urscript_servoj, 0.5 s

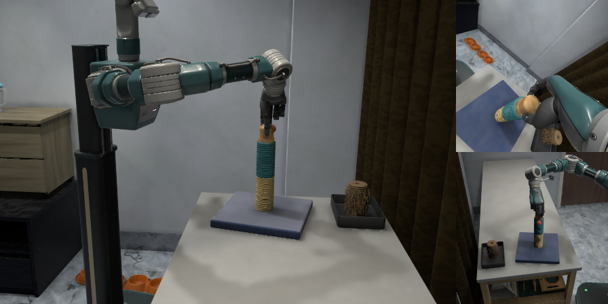R joints 101 38 -92 85 129 -75 -59, 529 -41 283, 0 -1 -100, -25 97 -1, 35, tips 15 21 124, 24 71 125, 6 71 125, -9 40 58, -21 39 53. Torso joints 658. Base. Camera 817 -1364 574, -29 92 -26, 95 30 1
servoj([1.7553, 0.6576, -1.6048, 1.4901, 2.2461, -1.3099, -1.0338])
rq_move(162)
set_thumb([0.015, 0.021, 0.124])
set_index([0.024, 0.071, 0.125])
set_middle([0.006, 0.071, 0.125])
set_ring([-0.009, 0.040, 0.058])
set_little([-0.021, 0.039, 0.053])
set_torso([0.658])
set_base([0.000, 0.000, 0.0000])

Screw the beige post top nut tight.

servoj([2.0591, 0.7757, -1.9403, 1.8851, 1.7551, -0.8142, 0.2138])
rq_move(199)
set_thumb([0.016, 0.042, 0.119])
set_index([0.023, 0.060, 0.123])
set_middle([0.006, 0.062, 0.122])
set_ring([-0.010, 0.042, 0.056])
set_little([-0.021, 0.040, 0.052])
set_base([0.000, 0.000, -0.0001])
